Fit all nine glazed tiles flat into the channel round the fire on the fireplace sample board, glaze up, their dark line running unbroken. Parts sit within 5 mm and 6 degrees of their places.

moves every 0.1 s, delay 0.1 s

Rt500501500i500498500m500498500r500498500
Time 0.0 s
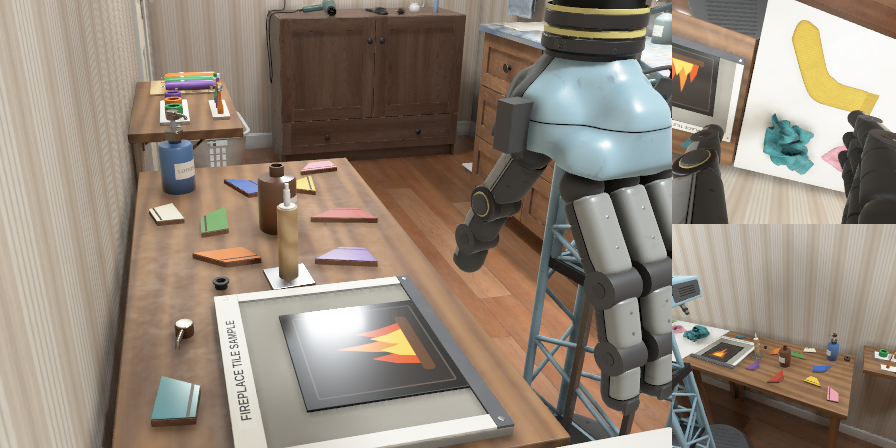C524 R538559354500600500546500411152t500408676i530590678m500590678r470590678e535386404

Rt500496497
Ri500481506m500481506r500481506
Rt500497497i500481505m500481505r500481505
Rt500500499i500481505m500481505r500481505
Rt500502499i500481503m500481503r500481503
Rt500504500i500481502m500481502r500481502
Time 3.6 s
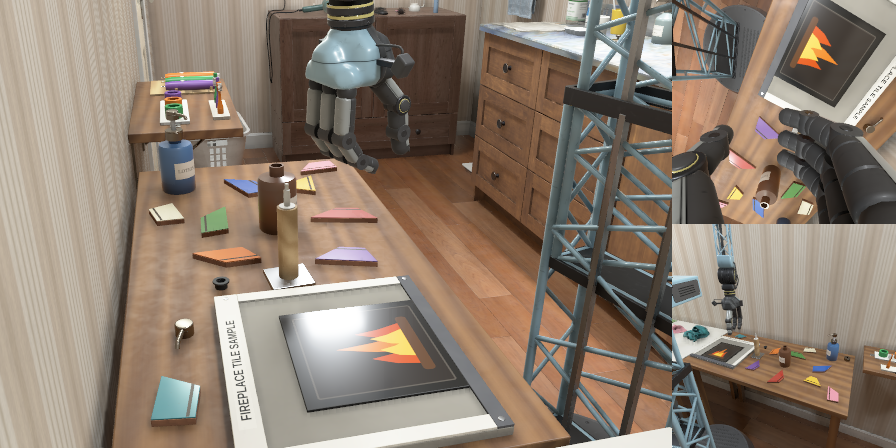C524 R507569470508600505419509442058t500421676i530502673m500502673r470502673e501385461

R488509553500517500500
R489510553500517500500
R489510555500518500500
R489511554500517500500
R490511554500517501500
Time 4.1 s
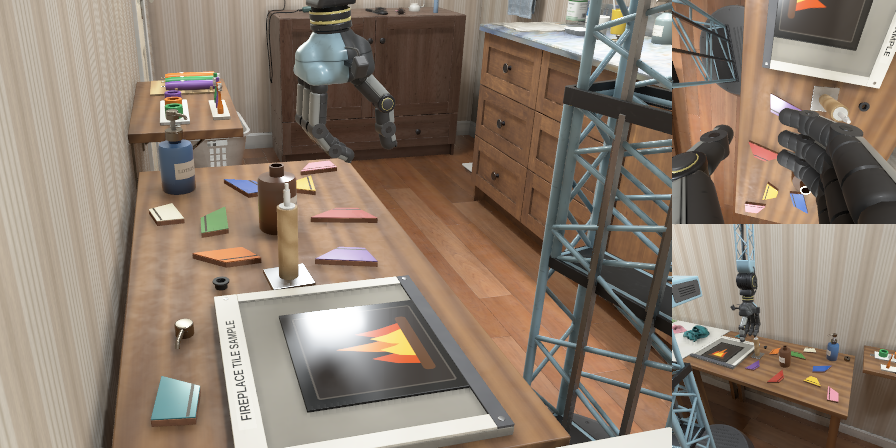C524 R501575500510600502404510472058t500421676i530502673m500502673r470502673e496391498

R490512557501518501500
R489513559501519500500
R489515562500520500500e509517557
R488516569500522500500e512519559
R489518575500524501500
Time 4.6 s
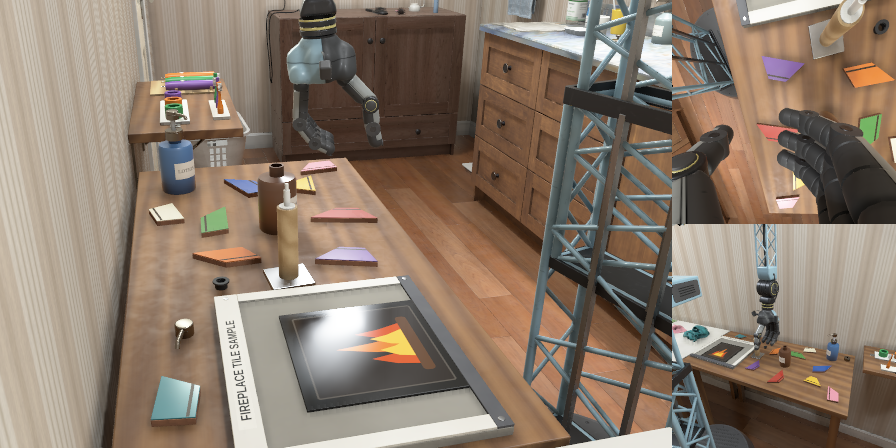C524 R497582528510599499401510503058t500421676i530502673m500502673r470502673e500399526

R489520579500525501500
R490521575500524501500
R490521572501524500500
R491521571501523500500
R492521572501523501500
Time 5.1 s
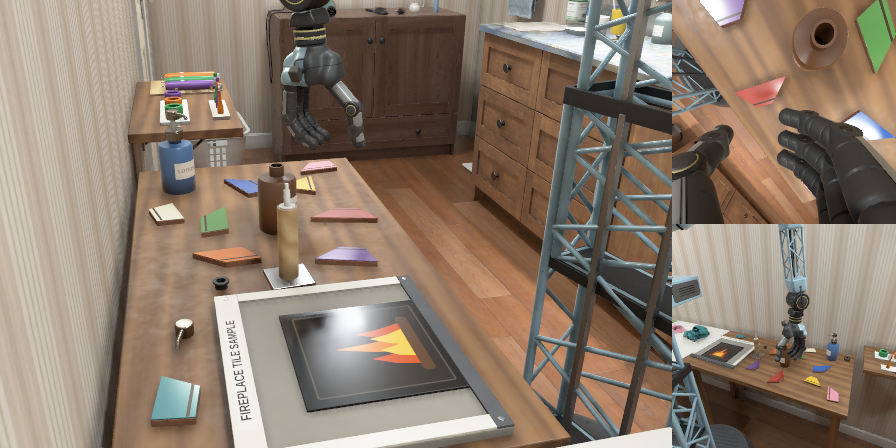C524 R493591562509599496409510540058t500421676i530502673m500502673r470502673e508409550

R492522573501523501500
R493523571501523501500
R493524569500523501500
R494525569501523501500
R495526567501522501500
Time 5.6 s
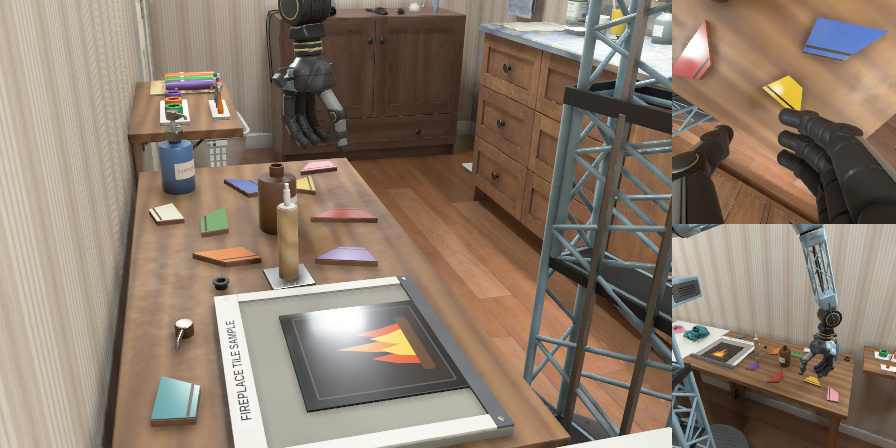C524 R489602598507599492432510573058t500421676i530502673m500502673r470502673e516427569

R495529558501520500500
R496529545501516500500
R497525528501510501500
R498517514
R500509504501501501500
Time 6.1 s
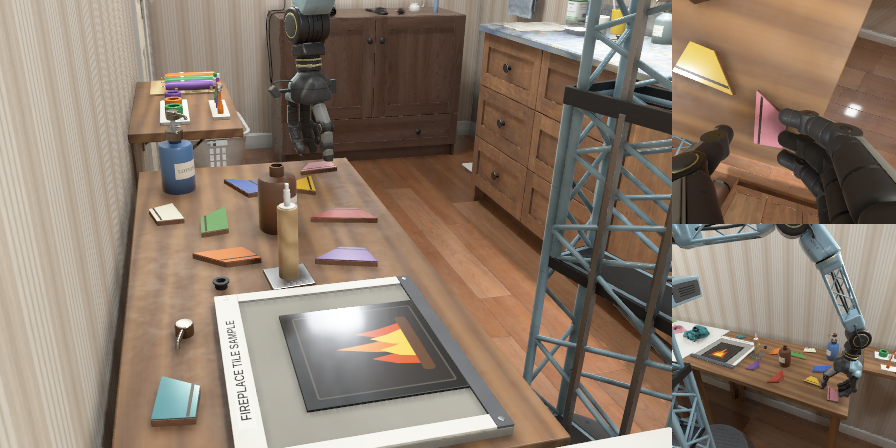C524 R488617625504599490458511590058t500421676i530502673m500502673r470502673e520452579

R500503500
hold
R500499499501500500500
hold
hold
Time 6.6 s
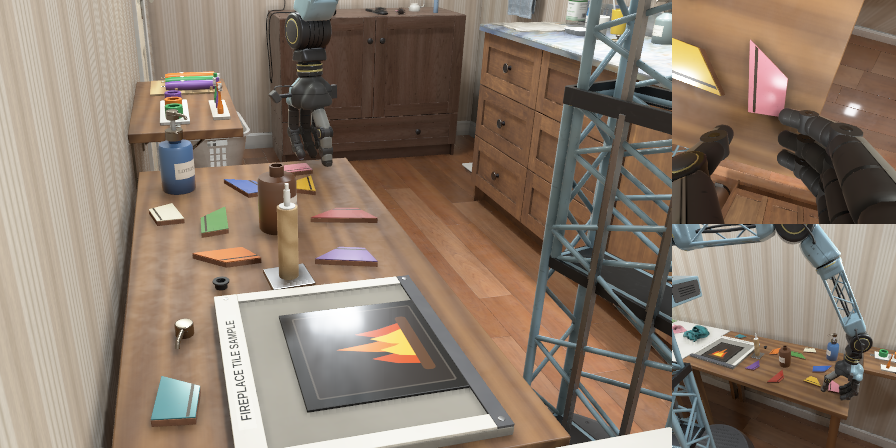C524 R488618625504600491459510591058t500421676i530502673m500502673r470502673e520452579

R496493500
R491486498500501500500
R478481494500502500500
R466484489500503500500
R456494487500503500500
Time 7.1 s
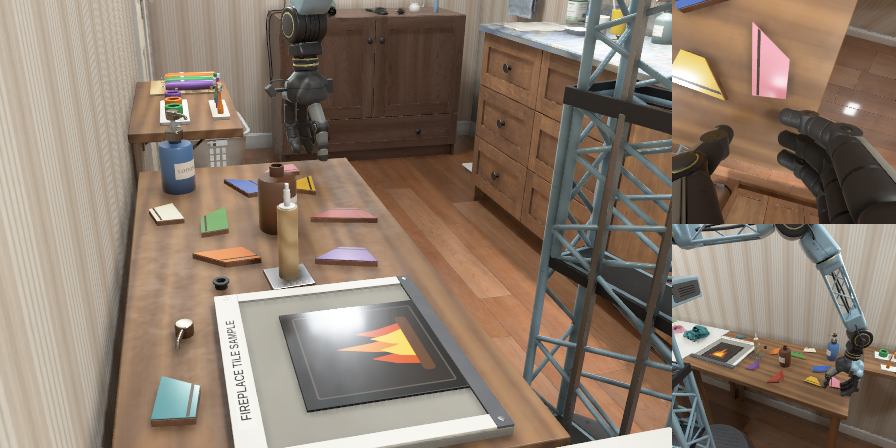C524 R484614625504600491460509591058t500421676i530502673m500502673r470502673e518449577

R457507488500503500500
R470516490
R483516494500501500500
R494510498
hold
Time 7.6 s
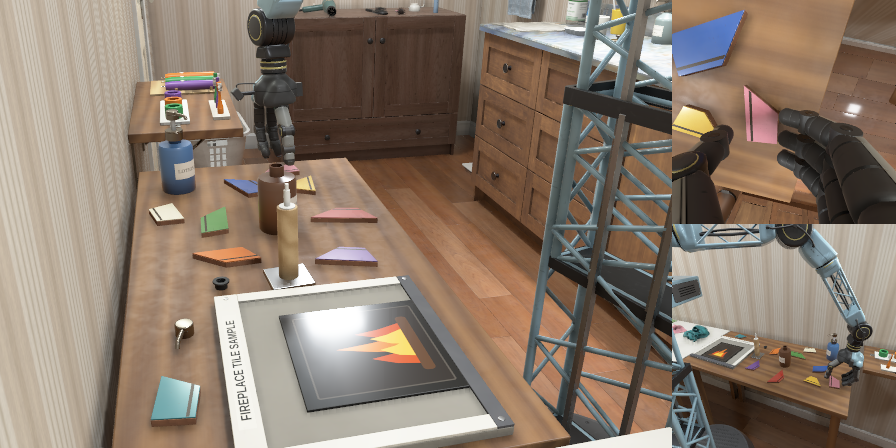C524 R467616620504600491464510593058t500421676i530502673m500502673r470502673e510456570

hold
hold
R497503499t500498500
R495507498
R495511498
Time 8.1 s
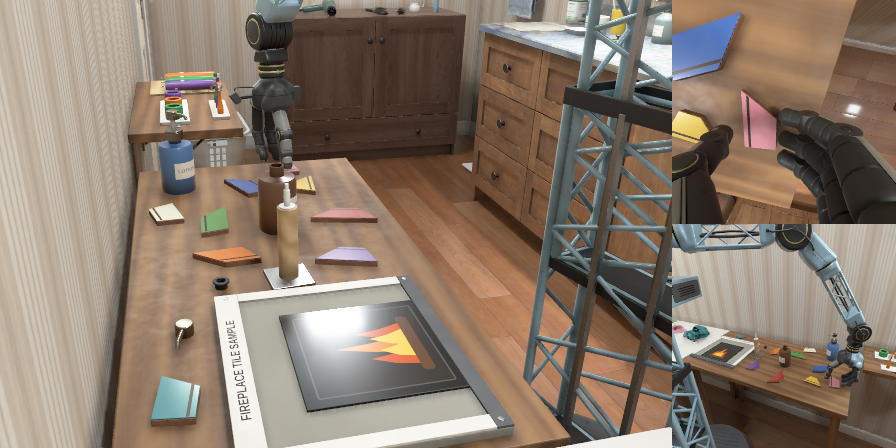C524 R466618620503600491464509593059t500420676i530502673m500502673r470502673e509458570

R499513499
R500512500
R501509500
R500505500
hold
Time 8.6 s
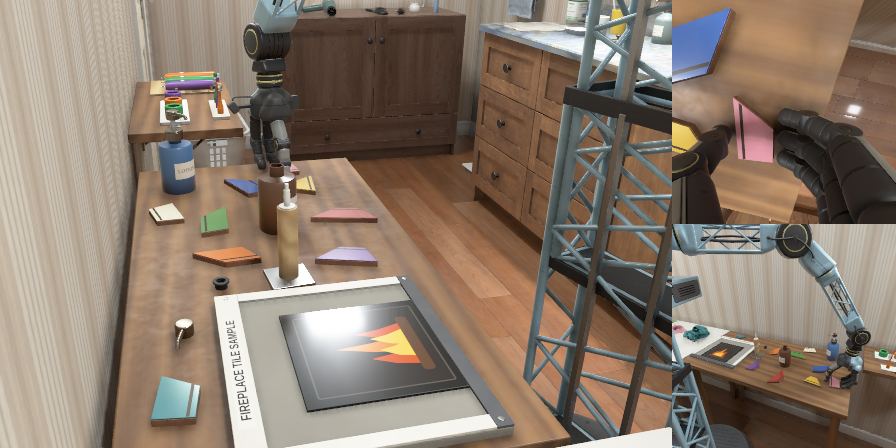C524 R465623620504600491464509593059t500419676i530501672m500501672r470501672e508464570

Ri500501500
Ri500502501m500502501r500502501
Ri500503501
R501502499t500514503i500501501r500501501
Ri500497497m500497497r500497497
Rt500514503i500495497m500496497r500496497
Rt500515502i500494496m500495497r500495497
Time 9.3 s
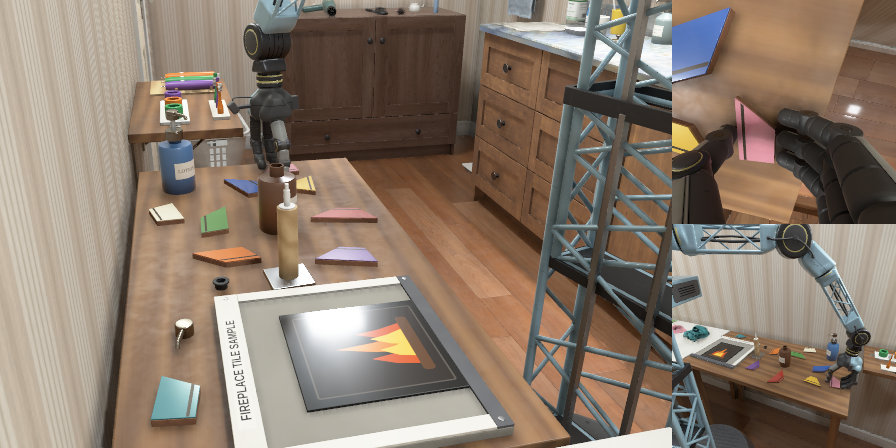C524 R465623619504600491464510593049t500428678i530500671m500500671r470500671e508464570

Rt500515502i500497498m500496497r500497498
Ri500500499m500495497r500497498
Rr500497497
Ri500502501m500494496
Ri500501501m500493496r500496497
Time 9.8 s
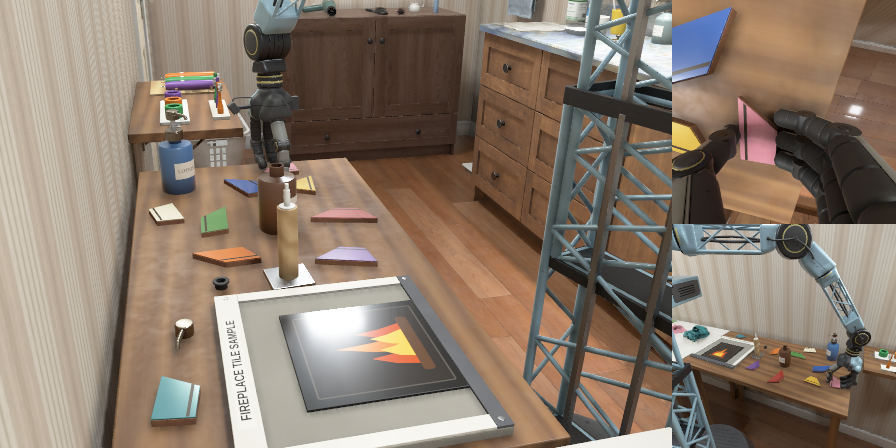C524 R465623619504599490464510593045t500431679i530497668m500499669r470499669e509464570

hold
Rm500494497r500495498
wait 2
R500494500
R501485498
R503471492
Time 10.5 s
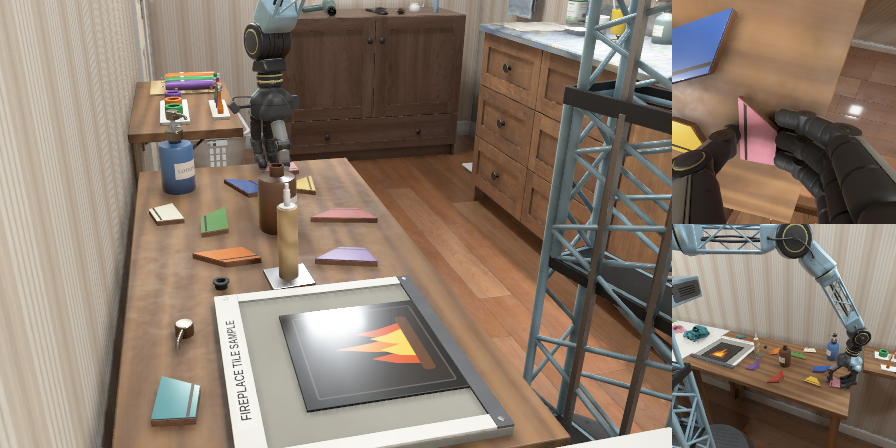C524 R465622619504599491464510593045t500431679i530498669m500499669r470498669e509464570

R506463482m500498499r500499500
R511461467500501500500m500497499
R517467453m500496498
R520472444499502500500m500494497r500496498
R521475441m500493496r500494496e499452481
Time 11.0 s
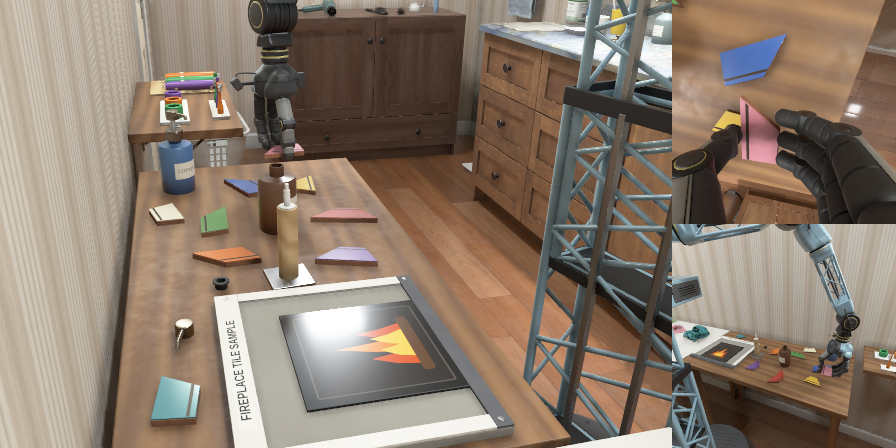C524 R471605602502600492465509593045t500433679i530498669m500501671r470500670e508436564

R522476441499501499500r500493496e500456480
R521476442500501499500e499459478
R521476441
R521477441499502499500
R521479440
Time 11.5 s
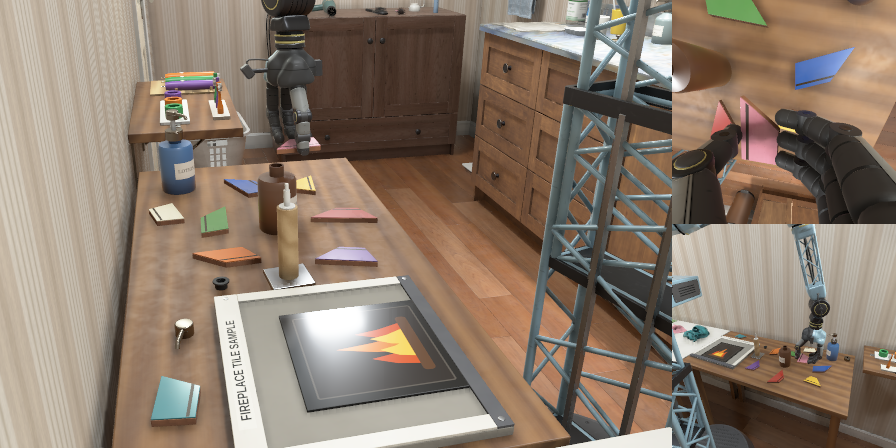C524 R481593572502600492467508594045t500433679i530498669m500501670r470500670e507414553

R521482441
R522490439499501499500
R522500438
R522509438499502499500
R522514439
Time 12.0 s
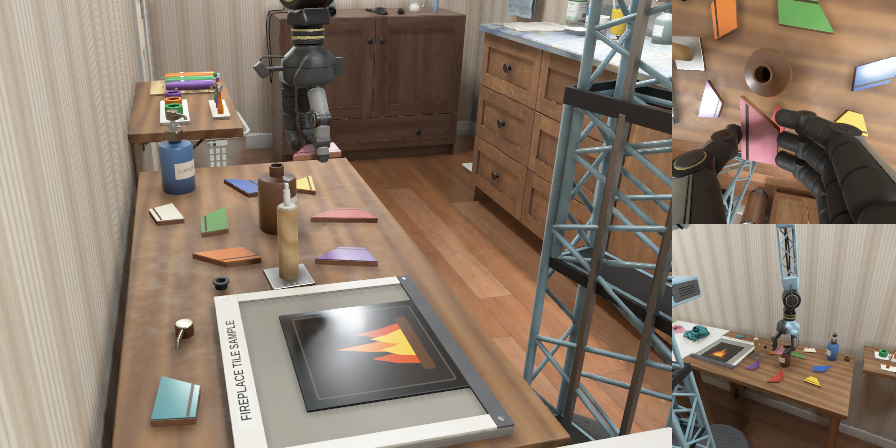C524 R491590542503600492469509595045t500433679i530498669m500501670r470500670e504406541

R522517440499502500500
R521518439
R522519440499501500500
R522519440499501499500
R522519440
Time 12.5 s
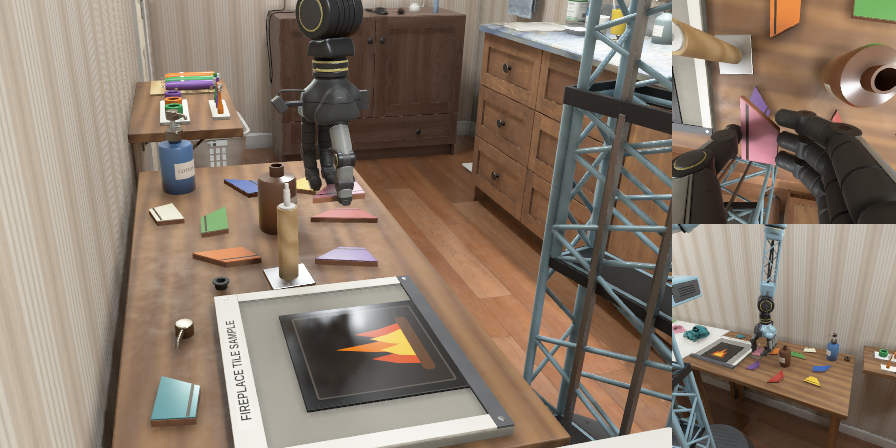C524 R501599512503600491472510595045t500433679i530498669m500501670r470500670e495415535

R521518440500501500500
R522519440500502500500
R521520441
R519521447499501500500
R516521455
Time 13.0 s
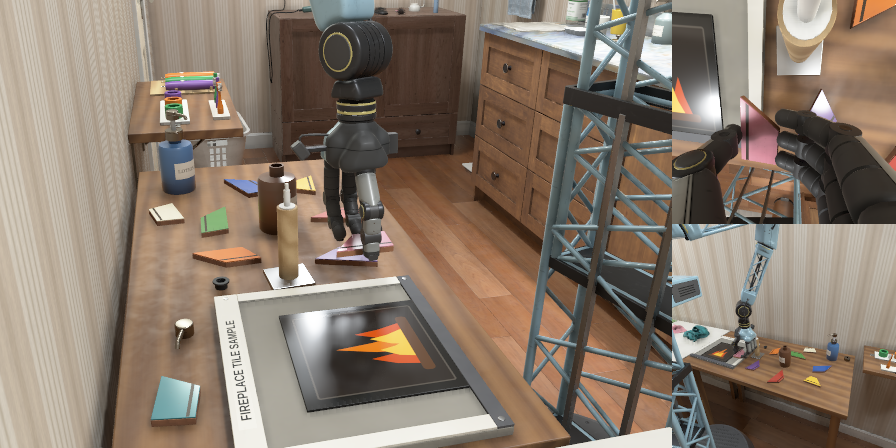C524 R510608485503600491474509596045t500433679i530498669m500501670r470500670e485429526

R512518468499501500500
R507514480
R503508491
hold
hold
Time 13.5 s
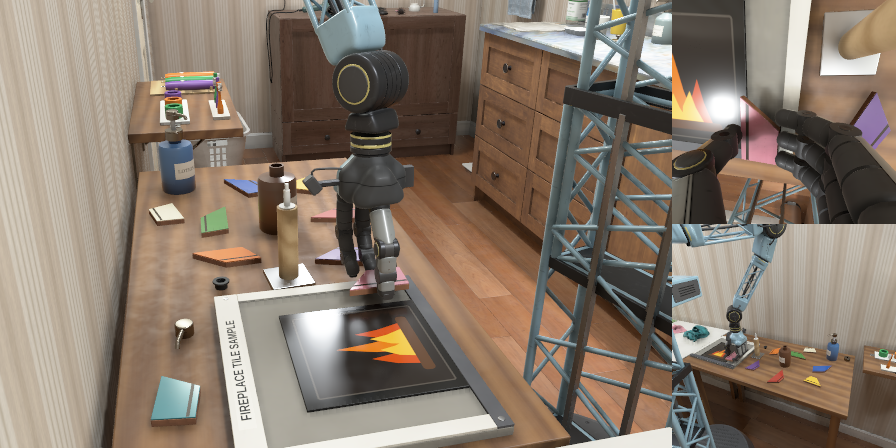C524 R514615473503600491475510596045t500433679i530498669m500501670r470500670e479443519

hold
R498501500500499500500
R496503500
R497506500500499500500
R500508500
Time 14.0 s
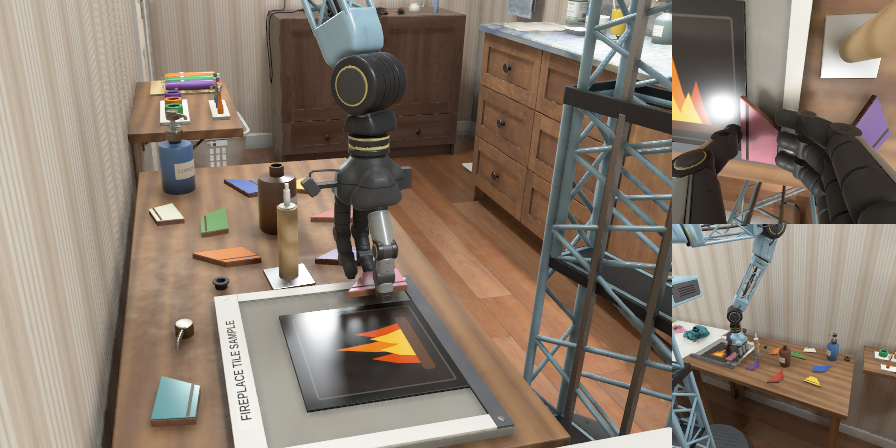C524 R513616473503600491474510596045t500433679i530498669m500501670r470500670e478443519

R503506501
R503503501
hold
R501500500
hold
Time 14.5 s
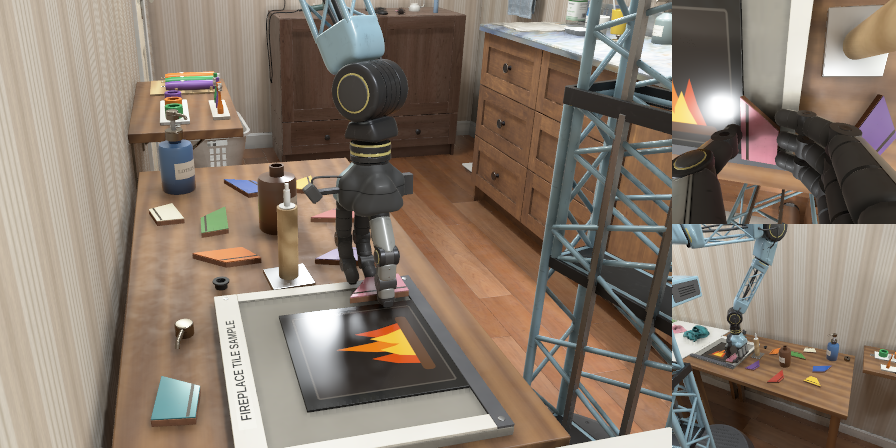C524 R514618473503600491474510596045t500433679i530498669m500501670r470500670e478446520

hold
Rt500488497i500503502m500500501r500503502
Rm500499501r500504503
Rt500488497i500503503m500498501
Rt500488497i500502502m500500502
Rt500493498m500501501r500499500
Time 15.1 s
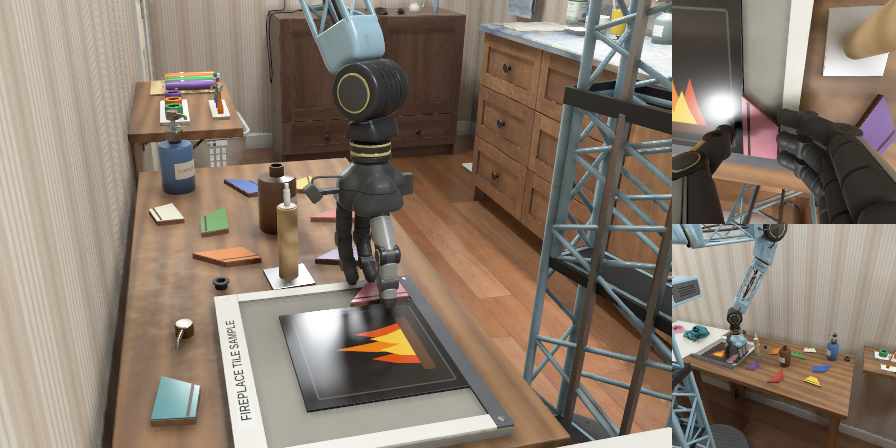C524 R514618473503600491474510596056t500421676i530501672m500500672r470503672e478446520

Rt500495499
Rt500499500m500501500
Rt500501500m500501500
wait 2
R500493504500501501500
R499486510500502501500
R497480526500507500500
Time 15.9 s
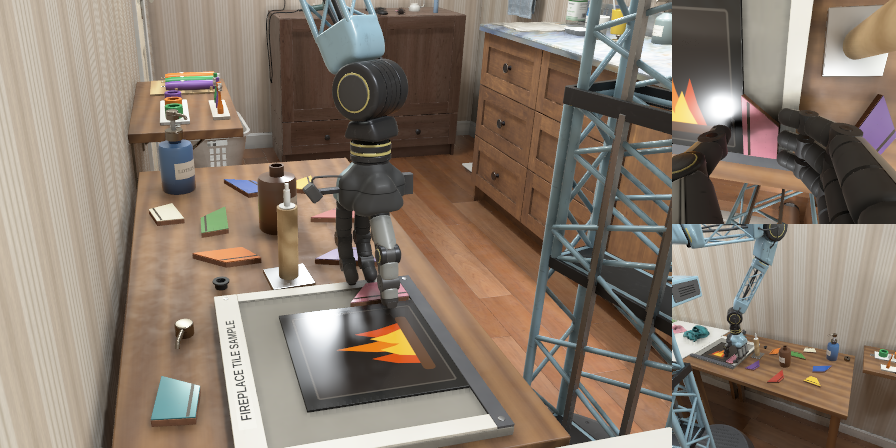C524 R514616474502600491474510596060t500418675i530502672m500502672r470502672e479443522

R496480541500511499500t500501500
R494486557500515500500
R493496564500517500500
R493507562500517500500
R493514553500515500500
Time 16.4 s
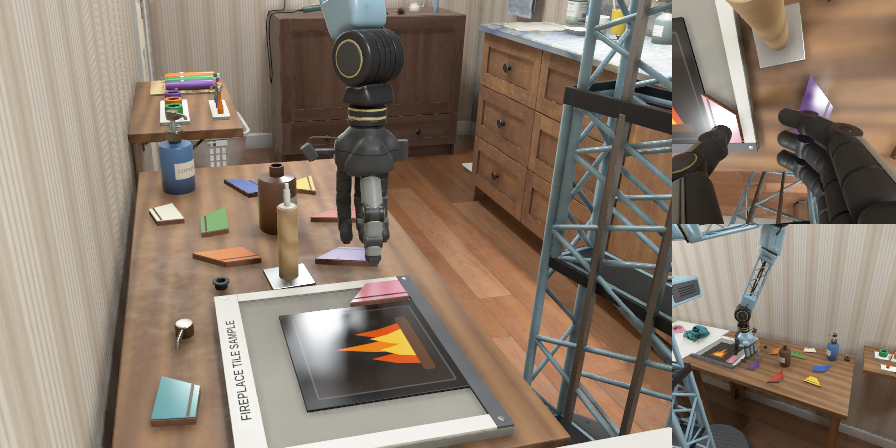C524 R512610495501600490493510599059t500419675i530502672m500502672r470502672e490434541

R496517535500510500500
R498516519500506500500
R499511507
hold
hold
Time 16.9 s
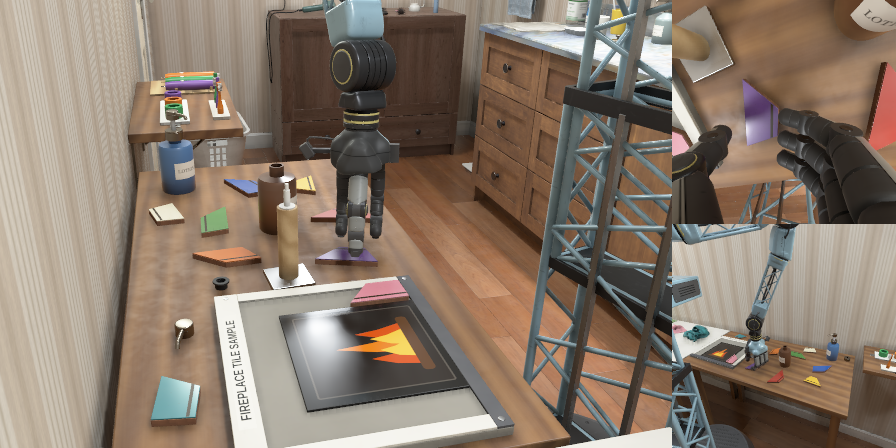C524 R511617511499599490509510599059t500419675i530502672m500502672r470502672e499439555

hold
hold
R500505499500499500500
R501510499
R501513500500499500500
R500513500
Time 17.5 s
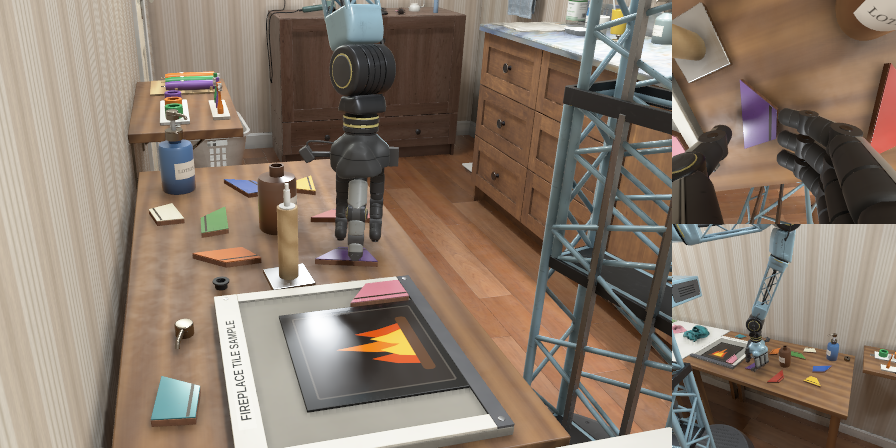C524 R511619511499600490508510599059t500419675i530502672m500502672r470502672e498441555

R500512500
R500510500
hold
Ri500502502r500502502
Ri500504502r500504502
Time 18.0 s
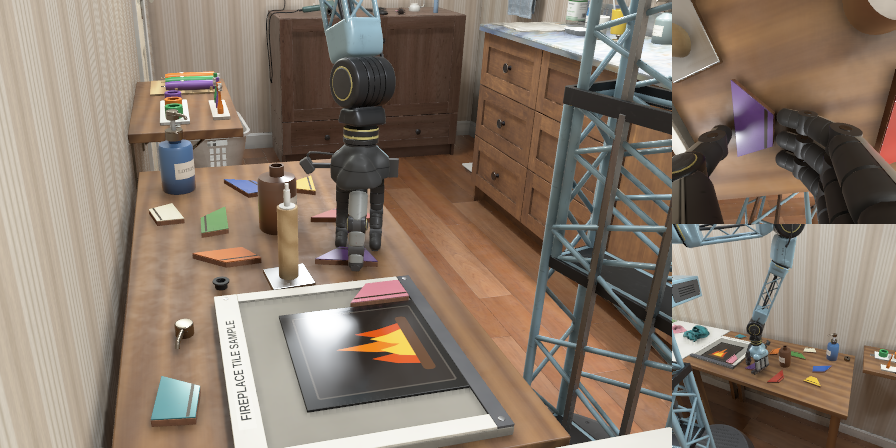C524 R511623511499600490508510599058t500419675i530500671m500500671r470500671e498446556

Ri500505503r500505503
Ri500506503
R500503499t500514503i500503502r500503502
Ri500498498m500497498r500497498
Rt500514502i500497497r500496497
Rt500515502i500496497m500496497r500496497
Rt500515502i500497498m500496497
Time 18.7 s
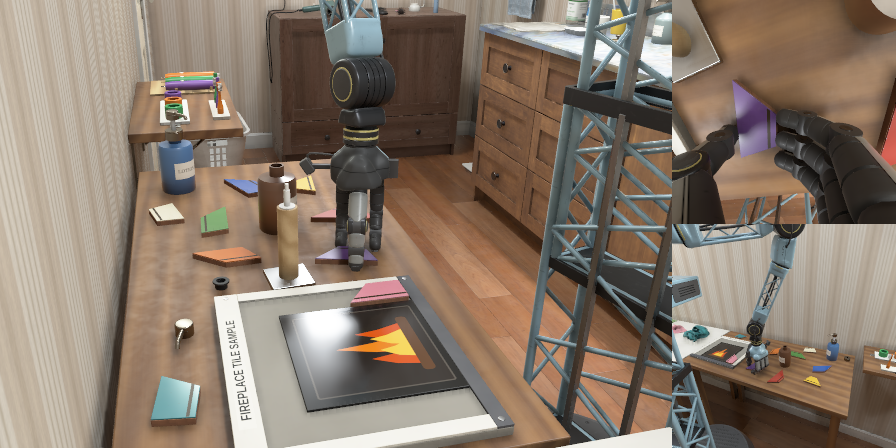C524 R511623511499599489508511599046t500429677i530499669m500499670r470497669e498446556

Rt500515501i500497498r500500499
Ri500496498m500495496r500501500
R500502501t500514501m500494496r500501501
R500502501502500500500i500495498
Rm500494497
Rt500511501
hold
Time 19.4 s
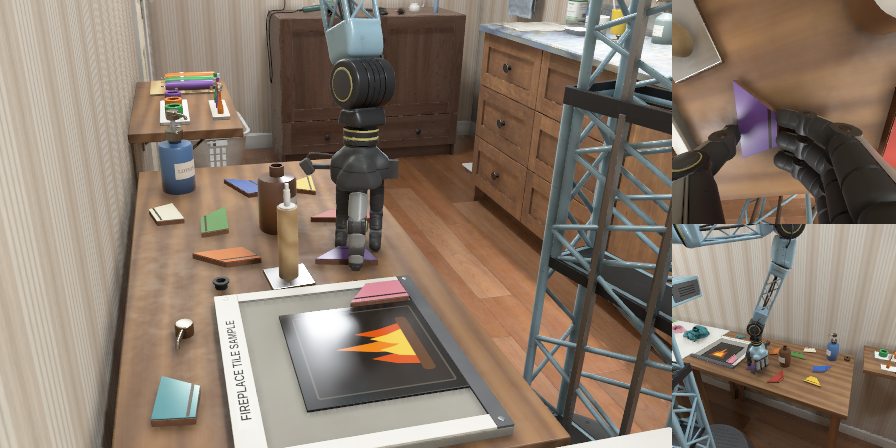C524 R511624511499599489508511599045t500431677i530498669m500500669r470498669e498446557

hold
R500494501
R499483500502499500500
R497467497501493500500i500500499m500498499
R493454493501486500500i500499499m500496499
R488451489501476500500i500498498
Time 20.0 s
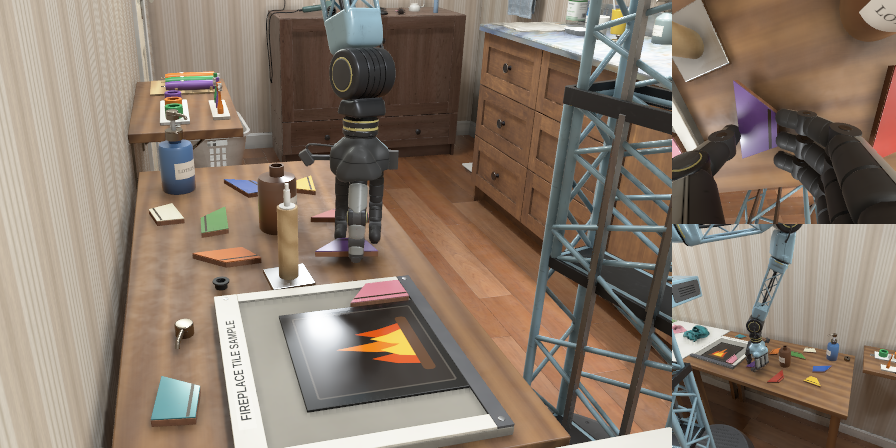C524 R510617511499599490505510599045t500432677i530499670m500500669r470498669e498439554

R484456483500467500500t500510501i500495497
R481460479500461499500t500510501i500493496
R481461477500459499500m500493496
R482461475501459499500
R483462473501458500500
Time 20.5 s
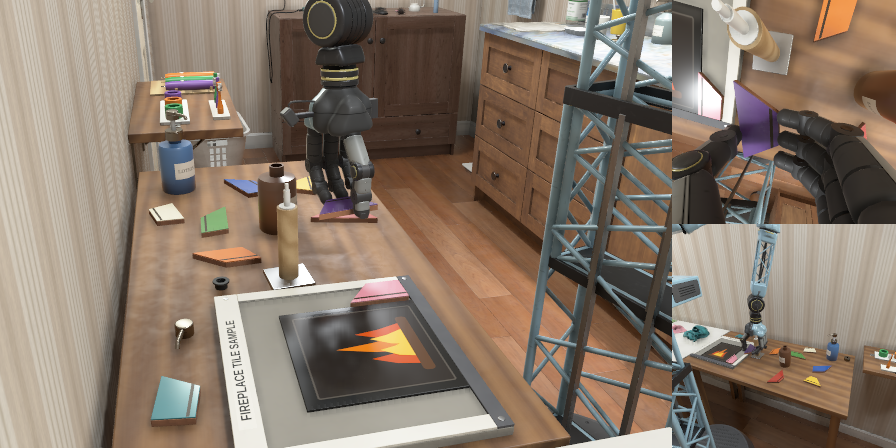C524 R502594502505600492446510583045t500433678i530500670m500501671r470498669e491408517

R484465471500458500500
R485470469500457499500
R488479469500458499500
R489488468500458500500
R492495468500458500500
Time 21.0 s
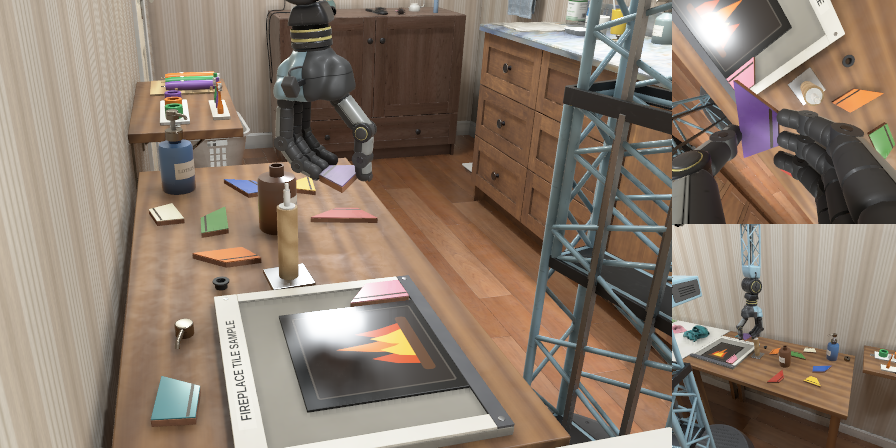C524 R495580489509600497406509532045t500433678i530500670m500501671r470498669e492395493

R493498468500457500500
R496503467501457500500
R499509468501458500500
R501518469500458500500
R502527470500458500500
